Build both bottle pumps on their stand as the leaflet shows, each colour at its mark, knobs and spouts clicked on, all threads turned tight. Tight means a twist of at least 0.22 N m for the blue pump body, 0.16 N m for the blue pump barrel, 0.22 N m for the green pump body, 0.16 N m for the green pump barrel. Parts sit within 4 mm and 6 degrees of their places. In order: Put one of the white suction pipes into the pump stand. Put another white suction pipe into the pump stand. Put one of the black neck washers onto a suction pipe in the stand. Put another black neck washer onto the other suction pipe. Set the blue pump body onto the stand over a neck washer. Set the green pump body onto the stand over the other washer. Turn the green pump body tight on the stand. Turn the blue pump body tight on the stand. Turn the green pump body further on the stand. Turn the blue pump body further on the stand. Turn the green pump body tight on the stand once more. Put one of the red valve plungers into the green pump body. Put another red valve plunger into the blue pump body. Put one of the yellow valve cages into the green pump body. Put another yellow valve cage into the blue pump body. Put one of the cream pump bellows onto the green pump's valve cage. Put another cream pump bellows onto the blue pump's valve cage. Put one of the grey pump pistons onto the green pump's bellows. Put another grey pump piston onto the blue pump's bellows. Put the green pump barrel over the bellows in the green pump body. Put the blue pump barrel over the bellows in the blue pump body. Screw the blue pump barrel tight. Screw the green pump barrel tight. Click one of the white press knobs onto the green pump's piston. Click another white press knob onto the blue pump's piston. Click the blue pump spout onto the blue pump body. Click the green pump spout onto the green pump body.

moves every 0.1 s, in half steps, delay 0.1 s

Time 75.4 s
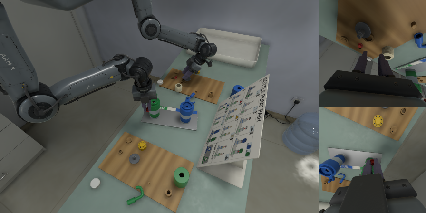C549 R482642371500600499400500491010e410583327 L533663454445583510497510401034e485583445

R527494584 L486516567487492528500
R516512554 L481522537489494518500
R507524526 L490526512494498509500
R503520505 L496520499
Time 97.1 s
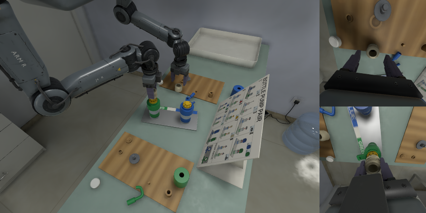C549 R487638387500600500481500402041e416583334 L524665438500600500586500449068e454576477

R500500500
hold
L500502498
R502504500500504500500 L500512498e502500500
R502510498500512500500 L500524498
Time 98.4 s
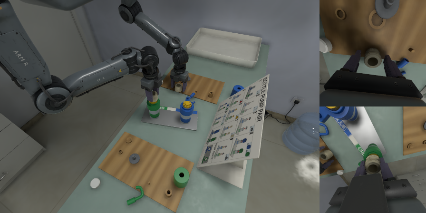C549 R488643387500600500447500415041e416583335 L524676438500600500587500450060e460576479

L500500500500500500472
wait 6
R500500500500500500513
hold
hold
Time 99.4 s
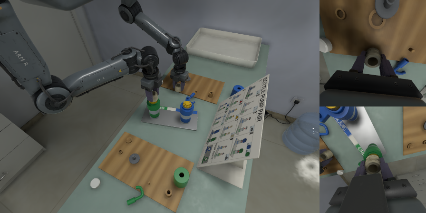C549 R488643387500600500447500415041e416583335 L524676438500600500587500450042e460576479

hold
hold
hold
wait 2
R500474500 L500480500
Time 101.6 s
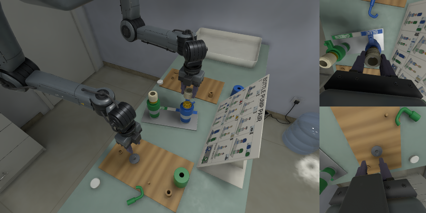C549 R467658327500600501446501416037e386576353 L529635380500600500587500450042e467583441

R492536490 L498528491
R498520498 L498516500
L500504502
hold
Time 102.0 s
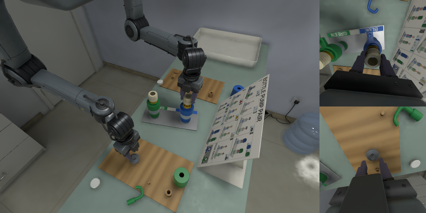C549 R465665324501600500446501416037e388576357 L529639378500600500587500450042e471583443

hold
hold
hold
R502512500 L500504500502508500500
R502526498500500502500 L500508500502518500500
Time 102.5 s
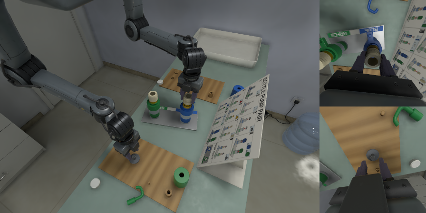C549 R465665324501600500446500416037e388576357 L529639378500600500586500450042e471583443

R502540498 L500512500500532500500
R502546498 L500514500500546500500
R500538500 L500512502500544500500
R500522498500498500462 L500508500500532500500
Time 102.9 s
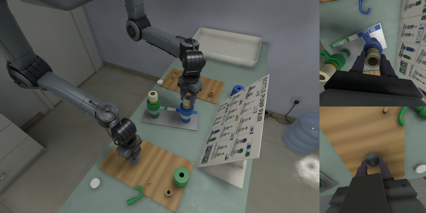C549 R466674324499600500446500416037e393578357 L529642378500600501569501428042e473583443

R500508500 L498504500500516500500
hold
R500500500 L500502500
hold
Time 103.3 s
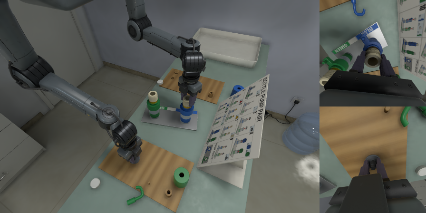C549 R466676324499600500447500415024e394578357 L529643378500600501561500421042e474583443

hold
hold
hold
L500502500500500500513
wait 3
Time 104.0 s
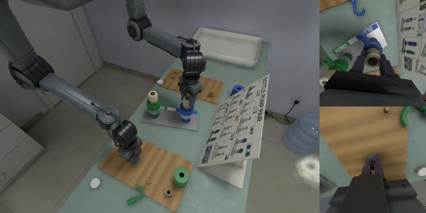C549 R466676324499600500447500415014e394578357 L529643378500600500561500421042e474583443

hold
hold
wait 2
R500484500 L500474500
R500466502 L500448498500498500500
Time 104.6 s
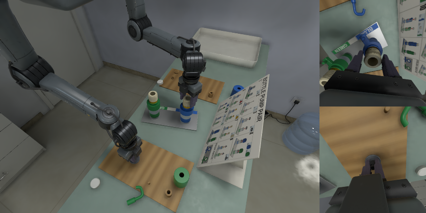C549 R466676324499600500447500415014e394578357 L529643378500600500561500421055e474583443

R501450508 L503446494500496500500
R507436518 L513452494500494500500
R514426533 L532468504500490500500
R520424548 L541486518500488500483
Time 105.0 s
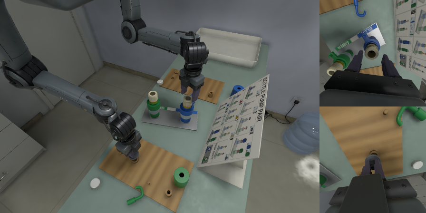C549 R467665326500600500447500415014e389577356 L530632378500600500563500423055e468582435

R522428559500500500500 L541506552500484502500
R523432565 L535522588498480502500
R522436569 L525534608498476502500
R523440571 L517538615498476502500
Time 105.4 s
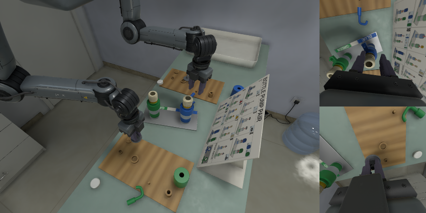C549 R471648338500600499447500415014e384577339 L539633389499600499572500431038e468582435

R525444574 L513540616498474502500
R526446578 L509542618497474504500
R528452580 L505544619497474504500
R528456580 L501544616499474504500
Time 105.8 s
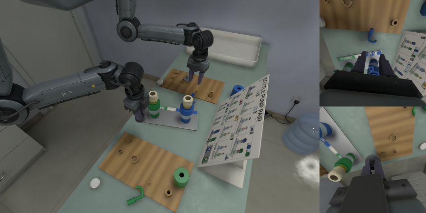C549 R476636355500600499447500415014e396579321 L542642415497600496585501447038e462582441

R529462585 L499544618499474504500
R531470585 L499544616500476502500
R528482580 L498544611500478502500
R523494571 L496544609500480502500
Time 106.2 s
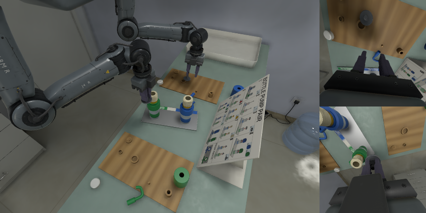C549 R483627373500600500447500415014e413582321 L542652441495600494593502464038e461582444

R520508557 L496540589500484502500
R515518541 L496536568500486502500
R506522521 L496532542500490500500
R501522506 L499526518
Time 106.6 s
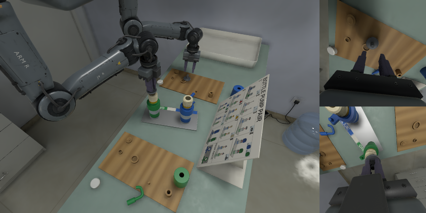C549 R487628387500600500447500415014e422583329 L541661461494600492597504477038e464583449

L499516504
R500504498
hold
hold
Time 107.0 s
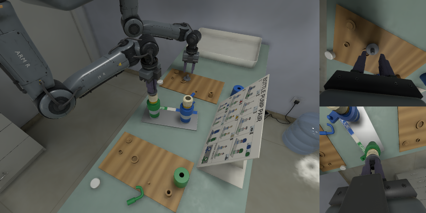C549 R487631387500600500447500415014e421583330 L541665464495600493598504479038e464583453

R500502502500508500500 L496512497507500497500
R500506502500518500500 L497526495511500494500
R500510502500532500500 L494540497509500494500e479492547
R500512500500546500500 L496548497507500493500
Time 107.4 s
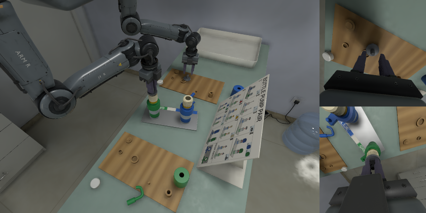C549 R487632387500600500441500419014e421583331 L540667463497600497598503479038e461582459

R500510498500542500500 L498540498
R500506500500530500500 L498524502500500498462
R500504500500516500500
L500502500
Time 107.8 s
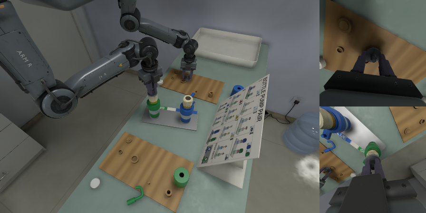C549 R487634387500600500420500440014e422583331 L540676463500600500598500479038e461581465

hold
hold
hold
hold
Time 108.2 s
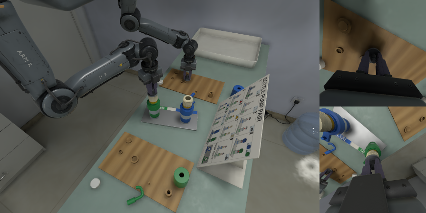C549 R487634387500600500419500442014e422583331 L540676463500600500598500479016e461581465

hold
R500500500500502500500
hold
hold
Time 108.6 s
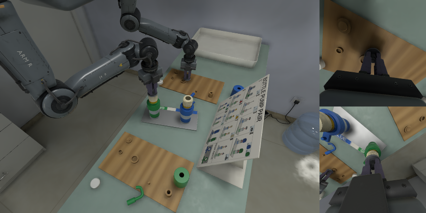C549 R487634387500600500418500442014e422583331 L540676463500600500598500479015e461581465

R500500500500500500512
hold
hold
hold
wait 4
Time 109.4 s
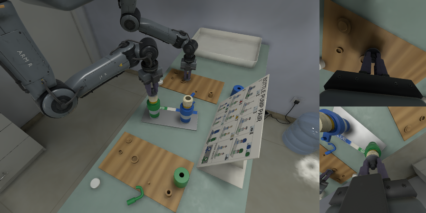C549 R487634387500600500418500442026e422583331 L540676463500600500598500479015e461581465

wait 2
R500476500 L500482498
R500454498 L499460496
R503452494 L498446479
R503464492500498500540 L495442460
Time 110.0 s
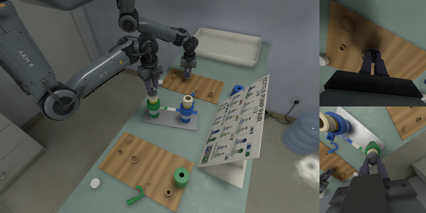C549 R487629387500600500418500442026e424583328 L540672463500600500598500479015e459581464

R515482474500498500540 L493436440
R526500450500496500540 L492434423
R535514423500482500540 L490436411
R540524404500464500540 L488440408
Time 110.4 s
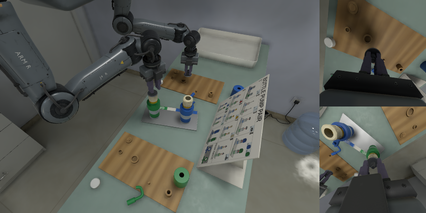C549 R492625379500600500421500439027e425582326 L538656448500600500598500479015e454581456

R542530394500448500540 L489444406
R540534392498436500531 L489446406
R538536391498426500500 L487448404
R536540391498420500500 L488452402500500500500
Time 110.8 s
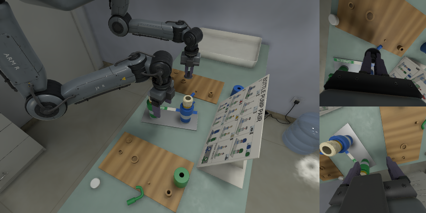C549 R501632355500600500453500412080e417583330 L535643427500600500598500479015e451581452

R534540390500416498500 L488454402
R535540388500412498500 L488454402
R532542390498412500500 L488458400
R534542390498414498500 L488462400
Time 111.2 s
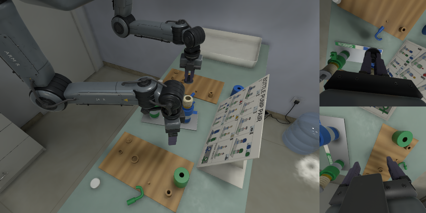C549 R508641331499600500517501401080e417584338 L532633405500600500598500479015e455582450

R534544394500420498500 L489470404
R528542403500428500500 L490480413
R523538419498438500500 L491494427
R518534436498452498500 L492510446
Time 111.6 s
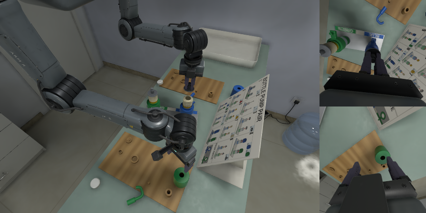C549 R514651308499600500569501428080e428583335 L530627384500600500598500479015e464583444

R509530463500470498500 L495520473
R503526484500484500500 L499522492
R503516496 L498516500
hold
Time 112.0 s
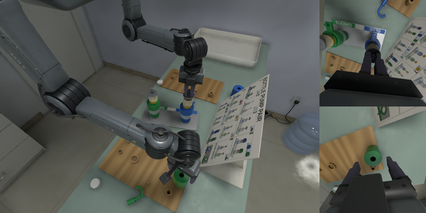C549 R516657301499600500583501444080e433581329 L529631379500600500598500479015e468583443

L500500500
hold
R500502502
R500508500 L500502500500502500500
R500520500 L500504500500508500500
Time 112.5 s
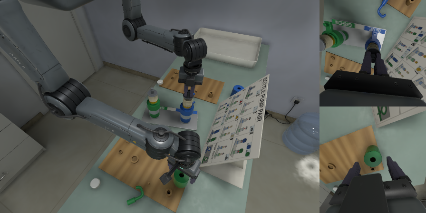C549 R516658301500600500583500444080e433581328 L529631379500600500598500479015e468583443

R502536500 L502506500500520500500
R502546500 L502508500500530500500
R500548500 L502510500500536500500
R500544500 L500510500500538500500
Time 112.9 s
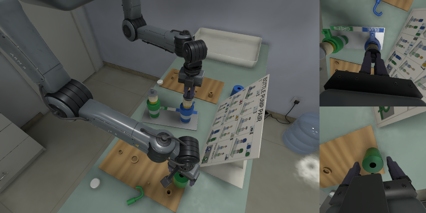C549 R517666301500600500583500444080e436581326 L529633379500600500592500462015e468583443

R500530500 L500506500500530500500
R500516500500500498463 L500504500500520500500
hold
R500502500 L500500500500502500500
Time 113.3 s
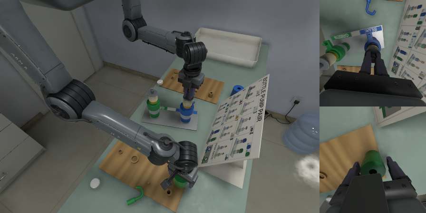C549 R517672301500600500582500443080e438580325 L529634379500600500583500444015e469583442

hold
hold
hold
hold
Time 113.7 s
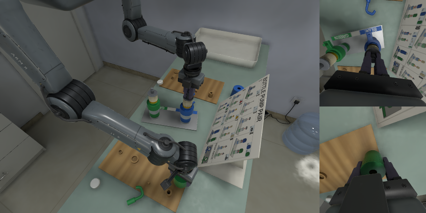C549 R517672301500600500582500443059e438580325 L529634379500600500583500444015e469583442

hold
L500500500500500500512
hold
hold
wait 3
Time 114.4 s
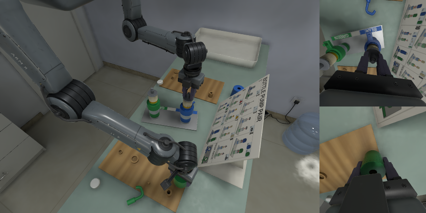C549 R517672301500600500582500443059e438580325 L529634379500600500583500444027e469583442

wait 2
R500494500 L500496500
R500482500e501484504 L500482500e502482502
R500470498e501466504 L500468498e503466505
R502464500e502460500 L502466498e504462503
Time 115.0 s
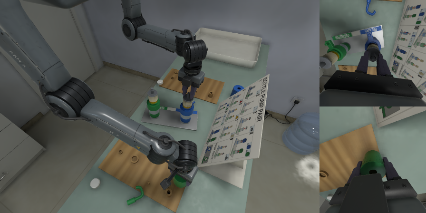C549 R516670301500600500582500443059e438579325 L529632379500600500583500444027e468582442

R500472500e500470500 L500474500e502470500
R500488500
hold
hold
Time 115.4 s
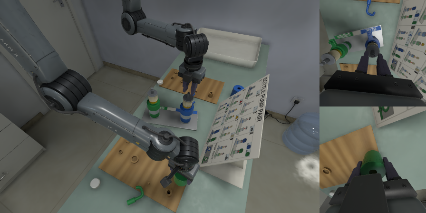C549 R517665301500600500582500443059e438572325 L529627379500600500583500444027e469576442

hold
L500498500
L502496500
R500498500 L504480503500496500500
R500496500 L508464510500490500540
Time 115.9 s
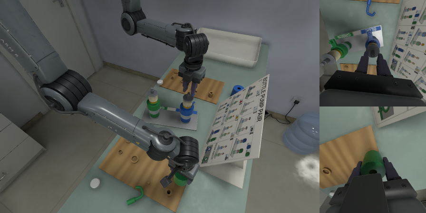C549 R517665301500600500582500443059e438572325 L529627379500600500583500444027e469576442

R500494500 L524466535500478500540
R500494500 L539478564500466500540
R500494500 L542498593500456500540
R500492500 L539518611500448500540
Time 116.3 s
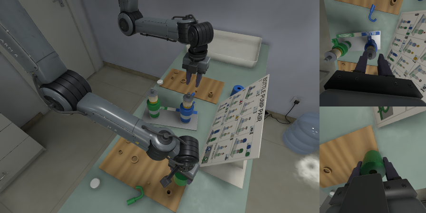C549 R517664301500600500583500443059e438573326 L534620387500600500591500458039e465576441

R498490502 L529534617502440500527
R500490502 L523544616502436500500
R500490500 L516552613500434498500
R500490500 L508556611500432498500
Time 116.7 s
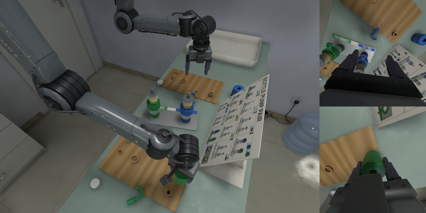C549 R517662301500600500583500443059e437573326 L541627412499600500600501502080e460575447

R498490500 L504560611500432500500
R500490500 L501564606500434500500
R502492498 L497566603502440498500
R502494500 L494568599502446498500
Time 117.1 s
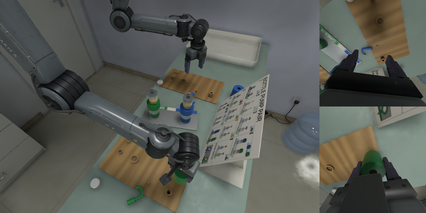C549 R516660301500600500582500443059e436573327 L542640436499600499585501552080e455574449

R500494500 L493564582500452500500
L493556560500462500500
R500496498 L496546534502476498500
L497536516502488498500
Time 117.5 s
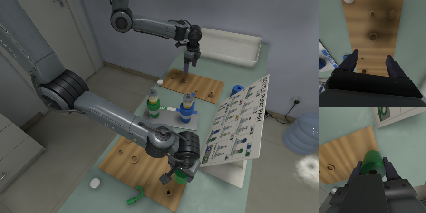C549 R517659301501600500582500443059e435573327 L541654455499600500561501579080e455574448

L499518506500496500500
hold
hold
hold
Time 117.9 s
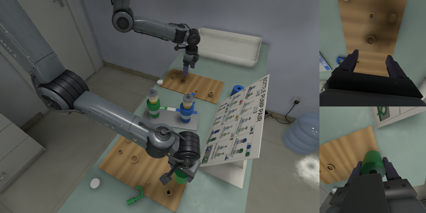C549 R517658301500600500582500443059e435573327 L541659457500600500556500583080e456574449

B500501499
B500505494
B499511484
L502500502 B499520473
B499528462
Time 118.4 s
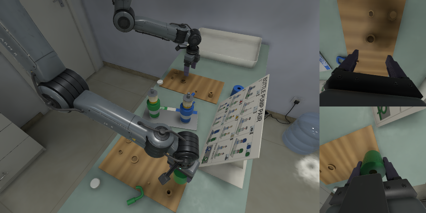C549 R516658301500600500582500442059e435573329 L542659457500600500558500582080e458574451

B499535452
B500541444
B500546437
B500550431
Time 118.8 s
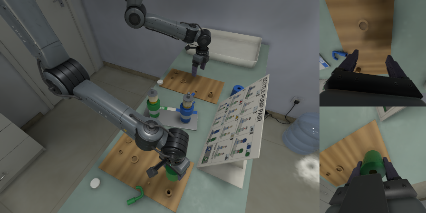C549 R507658304500600500572500431059e432573343 L557659454500600500569500572080e472574460

B500553427
B500554425
B500555424
B500554425
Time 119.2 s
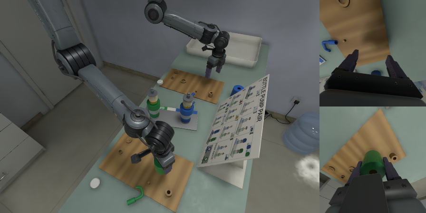C549 R497658311501600500555500416059e431573366 L578659446500600500584500555080e497574471

B500552428
B500549433
B500544439
B500539446
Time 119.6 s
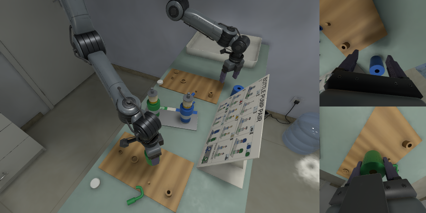C549 R487658320501600500535500406059e436573388 L597659434500600500594500535080e524574476

B499532455
B499525465
B499518475
B500510486
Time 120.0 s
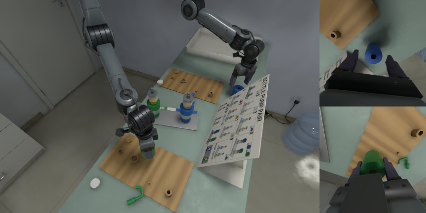C549 R483658327501600500521500402059e442573401 L608659423500600500598500521080e541574476

hold
hold
hold
hold
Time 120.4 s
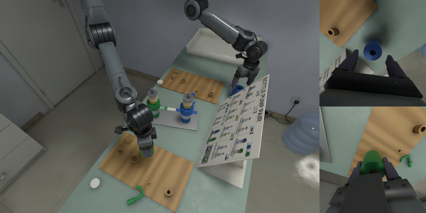C549 R482658327500600500518500402059e443573403 L609659421500600500598500518080e544574475

hold
hold
L500510500
L500520502
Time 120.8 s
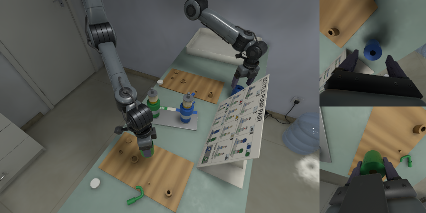C549 R482658327500600500518500402059e443573403 L609659421500600500598500518080e544574475

L500534502
L500548500
L500550500
L500544500
